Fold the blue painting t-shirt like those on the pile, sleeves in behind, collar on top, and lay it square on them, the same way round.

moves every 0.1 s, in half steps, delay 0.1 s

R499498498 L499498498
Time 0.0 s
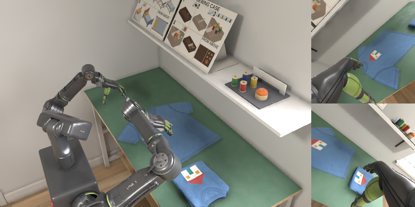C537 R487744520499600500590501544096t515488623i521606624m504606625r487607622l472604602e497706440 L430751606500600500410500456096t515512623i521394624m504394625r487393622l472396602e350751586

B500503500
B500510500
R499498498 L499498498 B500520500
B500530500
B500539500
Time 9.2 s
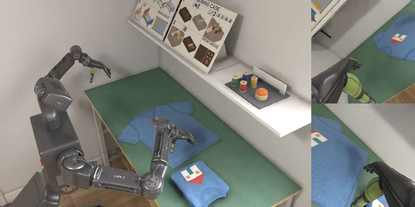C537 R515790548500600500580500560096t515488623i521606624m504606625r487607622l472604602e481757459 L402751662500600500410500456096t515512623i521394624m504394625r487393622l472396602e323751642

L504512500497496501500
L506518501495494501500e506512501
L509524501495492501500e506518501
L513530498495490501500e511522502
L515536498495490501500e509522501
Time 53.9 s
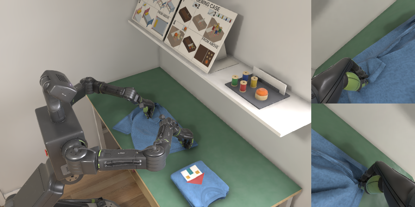C537 R522810572500600500590500544000t514540625i521551626m504548626r487547622l472548609e485745486 L473808638500600500414500448000t515461625i521448626m504450625r487453621l472451610e382761658

hold
hold
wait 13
R500488500 L503484502501502498500
R502478501 L509468505
R506472501501500498500 L514458508502500497500
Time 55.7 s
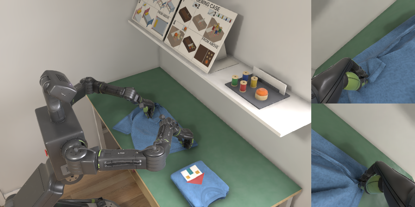C537 R522810572500600500590500544000t515540625i522551626m506549626r487547622l472548609e485745486 L473807638500600500414500449000t515459625i522447626m503449625r487453621l472451610e382761658

R509470501502500497500 L516458508503500495500
R510472503502500497500 L520456510504502493500
R510474503502500497500 L521454512504502493500
R510476503503500495500 L521460512504502493500e509480501
R510480503 L517466510503500495500
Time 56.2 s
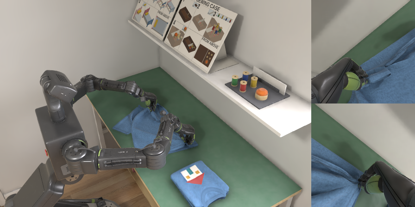C537 R525803573502600501590497544000t515540625i522551626m506549626r487547622l472548609e485743487 L478796641504600503414505450000t515459625i522447626m503449625r487453621l472451610e384757658

R506486501 L510474506502500497500
R503490499501500498500 L505484503
L502492501501500498500
hold
hold
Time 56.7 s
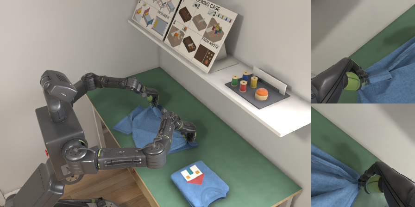C537 R526800573505600503590495544000t515540625i522551626m506549626r487547622l472548609e485742487 L481791644507600505414509450000t515459625i522447626m503449625r487453621l472451610e386754658

hold
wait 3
R510496503500500496500 L520492510503500495500
R523492509503500490500e500498512 L539486521506502490500
R526492511505500491500e500500512 L548484524507502485500
R526492511505500491500e500502512 L548484524507502485500
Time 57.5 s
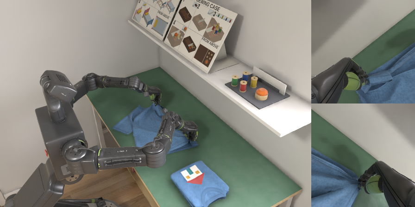C537 R530799575509600504589490544000t515540625i522551626m506549626r487547622l472548609e485742488 L487789647512599507414514451000t515459625i522447626m503449625r487453621l472451610e387754657

R524492510504500489500e500506512 L546484525508502486500
R526492511504500489500e499502513 L546484525508500486500
R524494510505500491500 L544488524508500486500
R524492510506500490500 L545490522508502486500
R524498507506500490500 L545500522508502486500
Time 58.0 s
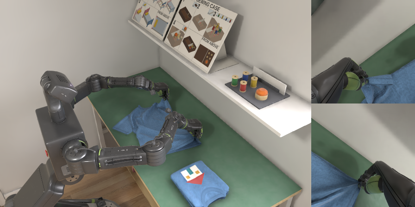C537 R538798578517598508588481543000t515540625i522551626m506549626r487547622l472548609e484742491 L501786654525596514416528454000t515458625i522447626m503449625r487453621l472451610e393755655

R521504508505500491500 L545512522507500485500
R521504508503500490500 L542518523507500485500
R521506508503500490500 L542522523508500486500e523514481
R519508507505500491500 L542522523508500486500
R519508507505500491500 L542524523508502486500
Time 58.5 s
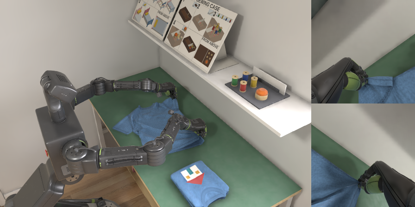C537 R544799581525596512586472542000t515540625i522551626m506549626r487547622l472548609e484745493 L514791661536591520420541457000t515458624i522447626m503449625r487453621l472451610e399759650

R521506508505500491500 L540524522507502485500
R521506508505500491500 L540522522507500485500
R517506506502500492500 L537520520507500488500
R514504504502500492500 L533516515506500490500
R510502503 L522510511505500491500
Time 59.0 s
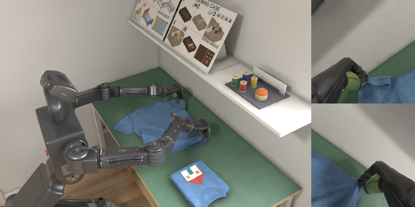C537 R550802584532593515584464541000t515540625i522551626m507549626r487547622l472548609e484749496 L525797668547585525425553460000t515458624i522447626m503449625r487453621l472451610e407764643

R505500503502500497500 L510506506
L503500502502500497500
hold
hold
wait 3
R491492495499500502500 L485480493497500505500
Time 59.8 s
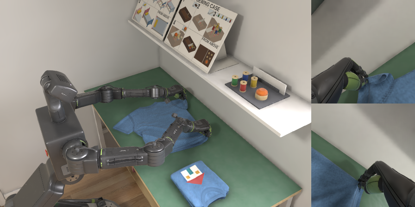C537 R552802584534593516583462541000t515540625i522551626m507549626r487547622l472548609e484750497 L528799669550583527427556462000t515458624i522447626m503449625r487453621l472451610e410766639

R486484492497500505500 L471462487494500510500
R485480491499500506500 L465456484493500512500
R483482490499500506500 L465460481493500512500e482464526
R486484489497500505500 L465460481495500513500e481466524
R485484491496500507500 L462462482495500513500
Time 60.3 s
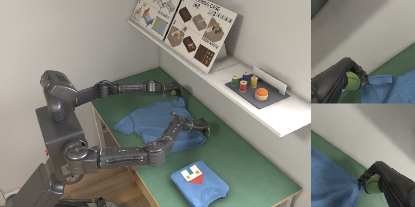C537 R548799583530594515585466541000t515540625i522551626m507549626r487547622l472548609e484747495 L521791666543588522423548459000t515458624i522447626m503449625r487453621l472451610e405760646

R480486490496500507500 L460468481492502514500
R480486490496500507500 L459470480492502514500
R481488489496500507500 L457474479493502515500
R479490488498500508500 L455476478495502513500
R479492488498500508500 L455482478495502513500
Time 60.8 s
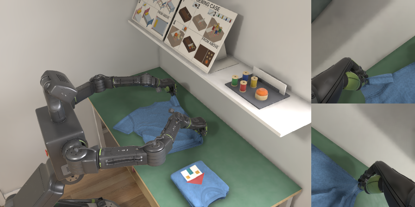C537 R544796580524596511587473542000t515540625i522551626m507549626r487547622l472548609e484744492 L510783661531594516417535457000t515458624i522447626m503449625r487453621l472451610e399754652

R479496488496500507500e500486496 L455488478493500512500e493494508
R479500488496500507500 L452500478494500510500e475488515
R479506488 L451512477495502509500e469494516
R478512487498500503500 L449522476497502510500e471508513
R477510488498500503500 L450526475496502507500e472512511
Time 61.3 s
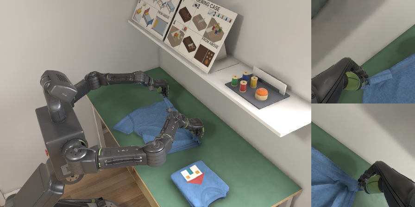C537 R538796577518598509588480543000t515540625i522551626m507549626r487547622l472548609e485742489 L497783655522597511413525456000t515458624i522447626m503449625r487453621l472451610e391751656

R478514487 L453530477496502507500e469508512
R479514488499500502500 L453534477
R481516489 L457536479498500503500
R480516490 L460538481498500503500
R482518491 L462540482
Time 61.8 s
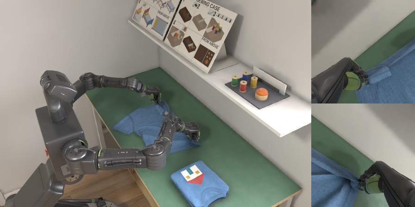C537 R532801574516598508588482543000t515540625i522551626m507549626r487547622l472548609e485743486 L485792648517598508412519457000t514458624i522447626m503449625r487453621l472451610e382755659

R485518491 L465540481
R485518491 L468536483
R486514492e500502493 L473530486
R490510494 L480522490e487506502
R495504497 L488512493
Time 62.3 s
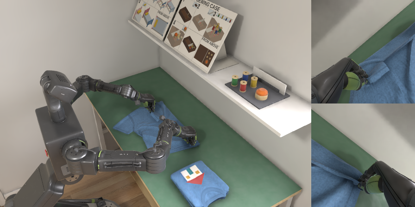C537 R528806572516598508588482543000t515540625i522551626m507549626r487547622l472548609e485746484 L476802644516598508412518457000t514458624i522447626m503449625r487453621l472451610e375759660

L495502497
hold
hold
hold
hold
R496498495501500503500 L495502497499500502500
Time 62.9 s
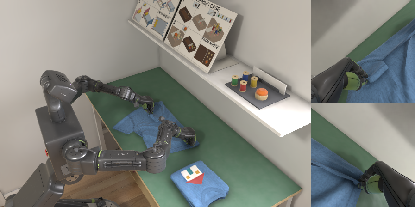C537 R528807572516598507589482543000t515540625i522551626m507549626r487547622l472548609e485745484 L474804644516598508412518457000t514458624i522447626m503449625r487453621l472451610e374759661

R494502494500500504500 L491504495498500503500
R493502496498500503500 L491504495500500504500
R495502497498500503500 L493502496500500504500
R497500498 L494500494
L496500495
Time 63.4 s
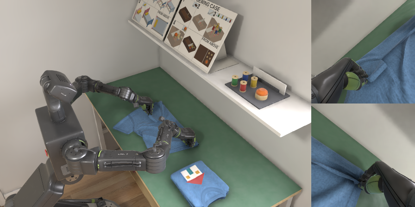C537 R527807571513599506589486543000t515540625i522551626m507549626r487547622l472548609e485745483 L473806643513599507411514457000t514458624i522447626m503449625r487453621l472451610e374759661

hold
L498498499
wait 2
R498498496t505538480i497478489l500501500 Lt505465480i497523489m501510495r500499500
Rt503526487i498487494m498496496r499506501l499506501 Lt504477488i498514494m501502497r499493501l499494501
Rt501501497i499506499m498512500r499516501l499517502 Lt502501498i499494500m501488500r499483502l498484501
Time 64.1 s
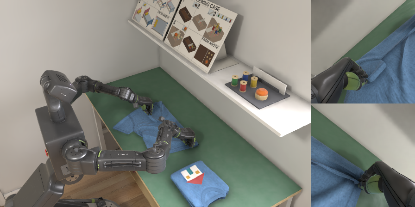C537 R526807571513599506589486543000t515540625i522551626m506549626r487547622l472549609e485745483 L472806643513599507411514457000t514458624i522446627m503450625r487453621l472451610e374760661

Rt500483499i499520499m498521499r499523500l500520501 Lt501520500i499484499m500481501r500476501l499478501
Rt500478500i499519500m499518500r500516499l501516500 Lt500524501i499482499m501485500r500482500l501480499
Rt500479501i500518499m499514499r502508499l502511499 Lt500521501i499484498m500487500r501490499
Rt500491501i500507500m500507500r501506500l501507499 Lt500508500i500493499m501494500r501496499l502495499
Rt500498500i500502500r501505500 Li500499500
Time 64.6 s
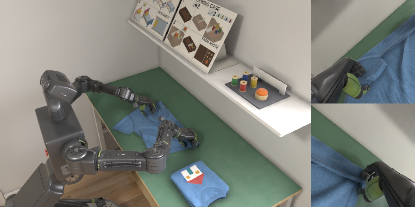C537 R526808571513599506589486543036t515520624i521573625m504571625r487569622l472572610e485745483 L472806643513599507411514457036t515479624i521427625m504429625r487429622l472426610e374760661

Rt500501500m500501500
hold
hold
R498496499 L497496498
hold
R497496498
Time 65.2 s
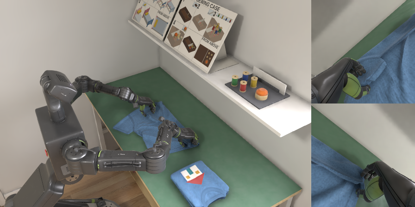C537 R526807571513599506589486543038t515520624i521573625m504573625r488574622l472575609e485745483 L472806643513599507411514457037t515480624i521428625m504427625r488427622l473425610e374759661

hold
L497498498
hold
L498496496
R497496498 L498496496
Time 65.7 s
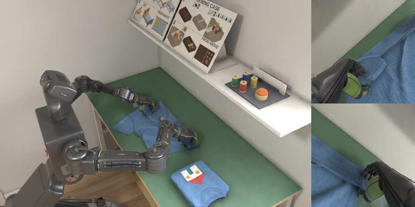C537 R526807571513599506589486543038t515520624i521573625m504573625r488574622l472575609e485745483 L472806643513599507411514457037t515480624i521428625m504427625r488427622l473425610e374759661

R495492497499500502500 L496492495
R495488497 L495488497499500502500
R490480497499500502500 L491478495498500503500
R487472495498500503500 L487470495498500503500
R485466493497500505500 L486464492498500503500
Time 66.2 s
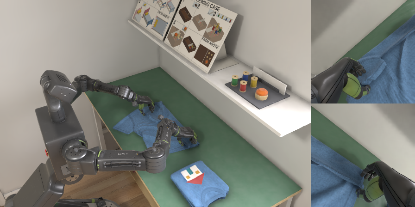C537 R525804571512599505589487543038t515520624i521573625m504573625r488574622l472575609e485744482 L470803642511599505411512456037t515480624i521428625m504427625r488427622l473425610e373758661

R483464494499500506500 L485460493499500506500
R484466492499500506500 L485462493499500506500
R487470495498500503500 L488466493498500503500
R491476495498500503500 L491476495498500503500
R493486496 L495484497
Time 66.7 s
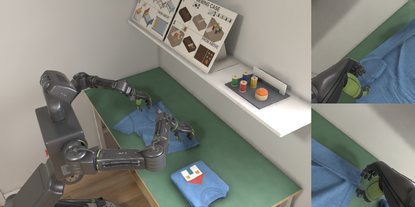C537 R521796569507600504590492544038t515520624i521573625m504573625r488574622l472575609e484739481 L467793640507600504410508456037t515480624i521428625m504427625r488427622l473425610e373754662

hold
R498496499
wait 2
R473502491 L474502485499508502500
R448504485499500502500 L448506471498514503500
R436504482498500503500e498494487 L437506465498516503500e450488510
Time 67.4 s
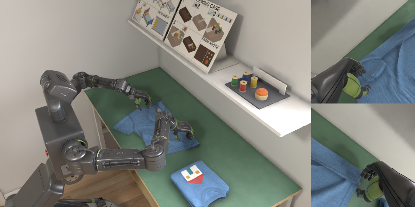C537 R518795569506600503590493544038t515520624i521573625m504573625r488574622l472575609e484738480 L465793639506600503409507458037t515480624i521428625m504427625r488427622l473425610e371754662

R438504484498500503500e499492490 L437506465501518503500e455490505
R440506483498500503500e499498490 L439506466500518504500e453496504
R439508485498500503500e500500493 L441508467498516503500e455498501
R438508484497500505500 L441508467498516503500e456494499
R440506483 L441508467500516504500e455490501
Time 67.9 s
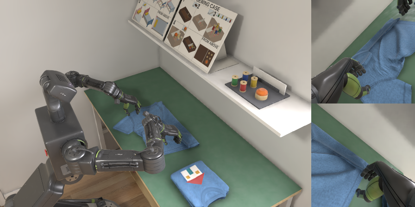C537 R501797564504600502590496544038t515520624i521573625m504573625r488574622l472575609e484738476 L448795629503600501404504473037t515480624i521428625m504427625r488427622l473425610e358752664

R442508484500500504500 L442510468500516504500
R446512484 L447512468498516503500
R454516487499500502500 L455518473498512503500
R461522488 L462522477499510502500
R468524490499500502500 L471524482500510500500
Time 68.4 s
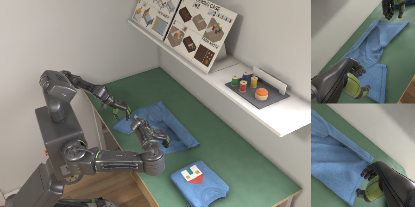C537 R486800560501600501590499543038t515520624i521573625m504573625r488574622l472575609e484739476 L433799621501600500401501487037t515480624i521428625m504427625r488427622l473425610e346750663

R477524491 L478524487500508500500
R485522493 L485522491
R490520497 L489520491500504500500
R495518497 L496516495500502500500
R498514496e500502500 L498514499
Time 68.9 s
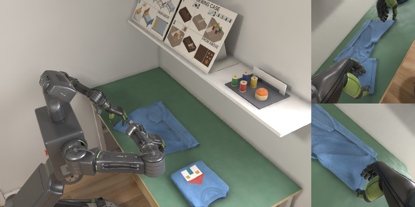C537 R481807559500600500590500543038t515520624i521573625m504573625r488574622l472575609e484743477 L428806618500600500400500493037t515480624i521428625m504427625r488427622l473425610e342751662

R499512497 L500512500
R500510500 L499510497
R498508499 L499506497
R498504499 L499502497
hold
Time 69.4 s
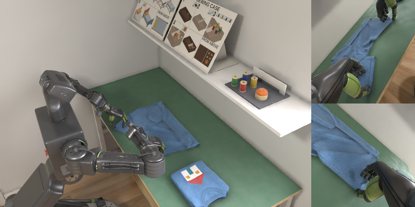C537 R481810559500600500590500543038t515520624i521573625m504573625r488574622l472575609e484745477 L428809618500600500400500493037t515480624i521428625m504427625r488427622l473425610e342752662

hold
Rt500505500i500495500m500496500r500495500l500496500 Lt500495500i500505500m500505500r500505500l500504500
hold
Rt500505500i500495500m500496500r500495500l500496500 Li500505500r500505500
Rt500504500i500494500m500495500r500495500l500495500 Lt500497500i500506500m500505500r500505500l500505500
Rt500504500i500494500r500495500l500495500 Lt500497500i500506500m500505500r500505500
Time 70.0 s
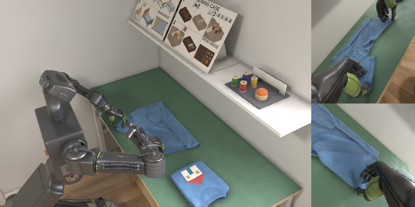C537 R481810559501600500590499543030t515525624i521571626m504570625r488569622l472571609e484745477 L428809618501600500400501493029t515476624i521431626m504432625r488432622l473429610e342752662

Rt500504500i500493499m500495500r500495500l500495500 Lt500497500i500506499m500505500r500505500l500505500
R498502496t500504500i500492499m500495500r500495500l500494500 Lt500497500i500507499m500505500r500505500l500506500
Rt500504500i500493499m500495500r500495500l500494500 Lt500496500i500507499m500505500r500505500l500506499
Rt500504500i500494500m500495500r500495500l500494500 Li500505500m500505500r500505500l500506499
Rt499504500i500495500m500495500r500495500l500494500 Lt500496500i500505500m500505500r500505500l500506500
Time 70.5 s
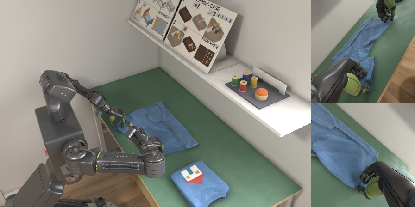C537 R481810559501600501590499543018t516530624i521564625m504563625r488561622l472563610e484745477 L428809618501600500400501493019t515472624i521438625m504438625r488440622l472437609e342752662

Rt499504500i500494500m500495500r500495500l500494500 Lt500496500i500505500m500505500r500505500
Rt500505500i500493499m500495500r500495500l501494500 Lt500496500i500507500m500505500r500505500l500505500
Rt500505500i500492499m500495500r500494500l501494500 Lt500495500i500507499m500505500r500505500l500506500
Rt500505500i500492499m500494500r500494500l500494500 Lt500495500i500508499m500506500r500505500l500506500
Rt500505500i500494500m500494500r500494500 Lt500495500i499509499m500506500r500505500l501505500
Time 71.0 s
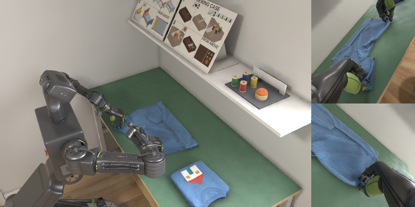C537 R481810559501600501590499543006t515536625i521557626m504557626r488553622l472554610e484745477 L428809618501600500400501493008t515466624i522443626m504445626r488447622l472445609e342752662

Rt500506499i500493499m501499499 Lt500495500m500506499r500504500l501504500
Rt500508499i500492498 Lt500495500i500507498m500502499
Rt500507499i500494498m500497498 Lt500494500
Rt501517494i499490496m500493498 Lt500493500
Rt503529486i498483492m500489496 Li499502499m500502499
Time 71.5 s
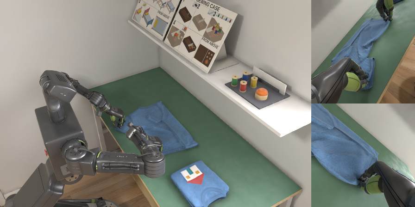C537 R481810559501600500590499543001t515538626i522553626m504556626r488548622l472549610e484745477 L428809618501600500400501493000t515462625i522449626m504448626r488453622l473451610e342752662

Rt505538479i497477489m501487494 Lt501483493i498510496m500506497
Lt503470486i497518493m501510496
Lt505462478i497524489m501511494
Lt506464480m501508496
Lt506464480m500507496
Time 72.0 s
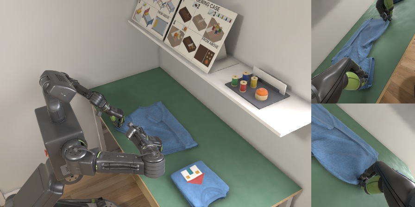C537 R481810559501600500590499543000t515540625i522554626m503554626r488548622l472549610e484745477 L428809618500600500400500493000t514458625i522448626m505454624r488453622l473451610e342752662

hold
L500502500
Lm501507496
hold
hold
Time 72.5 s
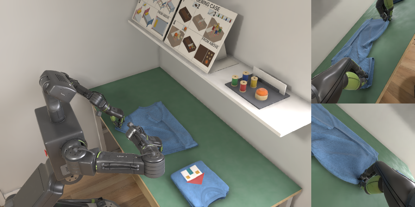C537 R481810559501600500590499543000t515541625i522554627m503554626r488548622l472549610e484745477 L427809618501600500400501493000t513457624i522447626m503455623r488453622l473451610e342752662

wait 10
R500496496 L500494500
R501490491 L499488502
R504488486 L499488502i497525488
R504488481i496476489 L498490499
R505490480 L498492499
R506492478 L498492499
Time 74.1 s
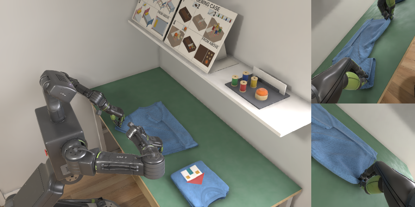C537 R481808556500600500590500543000t515542624i523555627m503552625r488548622l472549610e484744474 L427807618500600500400500493000t513457624i522447626m503455623r488453622l473451610e341751662

R506494478 L497494501
R506496478 L497494501
R507496481
R506496483 L500496500
R504496486 L500496500
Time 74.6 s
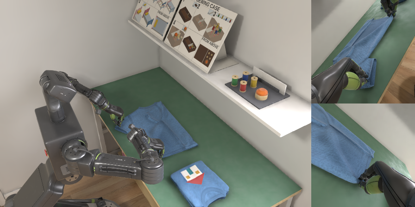C537 R483807551500600500590500544000t515542624i522555627m503552625r488548622l472549610e482743467 L427806619500600500400500493000t513457624i522447626m503455623r488453622l473451610e341751662

R501498491 L498496499
R500498496
L498498499
hold
hold
hold
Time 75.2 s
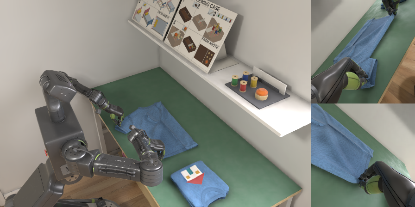C537 R484807549500600500590500543000t515542624i522555627m503552625r488548622l472549610e482743465 L427806619500600500400500493000t513457624i522447626m503455623r488453622l473451610e340751662

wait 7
R504490500 L513478505
R510482503e499482502 L528458512500498500500
R513478505 L533452515
R514478504 L533452515502498501500
R514478504 L533450515
